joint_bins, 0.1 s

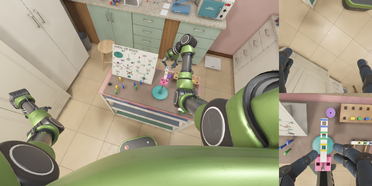R joints 22 27 81 39 -103 102, 615 -364 309, 0 -4 -100, -38 -92 4, 30, tips 0 -24 145, 12 23 147, -12 23 147. L joints 41 32 53 -28 -115 -46, 442 594 188, 0 0 -100, -100 0 0, 126, tips 0 75 145, 12 -74 147, -12 -74 147. Torso joints 836. Base. Camera 95 -12 1021, 43 -10 -90, -22 -98 0

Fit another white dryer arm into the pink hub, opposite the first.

128 128 128 128 128 128 61 128 128 128 128 128 128 128 128 128 128 127 129 128 127 128 255 128 128 128 128 128 128 128 128 128 128 127 126 128
